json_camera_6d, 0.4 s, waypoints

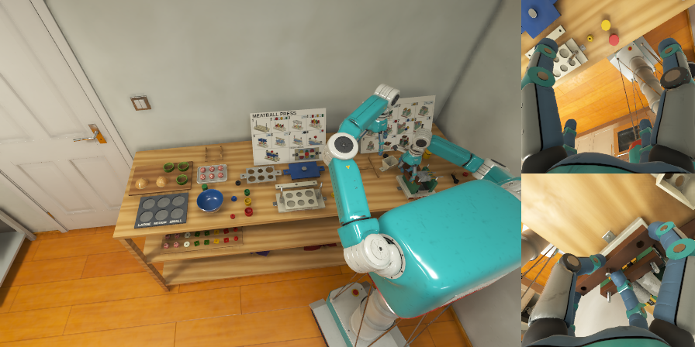R 720 -16 1386, 5 65 76, 99 -11 3, 13, tips 0 -13 123, 61 0 123, 0 13 123, -61 0 123. L 445 -133 1135, 3 65 76, 94 -27 19, 126, tips 0 73 123, 73 0 123, 0 -73 123, -73 0 123. Base. Camera 1211, -4 -65 -76
{"right": {"position": [0.720, -0.016, 1.386], "rotation": [-0.099, -0.754, 0.650, 0.994, -0.106, 0.029], "gripper": 0.013, "thumb": [0.000, -0.013, 0.123], "index": [0.061, 0.000, 0.123], "middle": [0.000, 0.013, 0.123], "ring": [-0.061, 0.000, 0.123]}, "left": {"position": [0.445, -0.133, 1.135], "rotation": [-0.330, -0.713, 0.619, 0.943, -0.273, 0.189], "gripper": 0.126, "thumb": [0.000, 0.073, 0.123], "index": [0.073, 0.000, 0.123], "middle": [0.000, -0.073, 0.123], "ring": [-0.073, 0.000, 0.123]}, "base": [0.000, 0.000, 0.000]}

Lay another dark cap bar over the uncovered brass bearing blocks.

{"right": {"position": [0.775, -0.056, 1.343], "rotation": [-0.094, -0.753, 0.651, 0.995, -0.101, 0.027], "gripper": 0.000, "thumb": [0.000, 0.000, 0.116], "index": [0.034, 0.000, 0.123], "middle": [0.000, -0.005, 0.112], "ring": [-0.034, 0.000, 0.123]}, "left": {"position": [0.445, -0.133, 1.135], "rotation": [-0.330, -0.713, 0.619, 0.943, -0.273, 0.189], "gripper": 0.126, "thumb": [0.000, 0.073, 0.123], "index": [0.073, 0.000, 0.123], "middle": [0.000, -0.073, 0.123], "ring": [-0.073, 0.000, 0.123]}, "base": [0.000, 0.000, 0.000]}
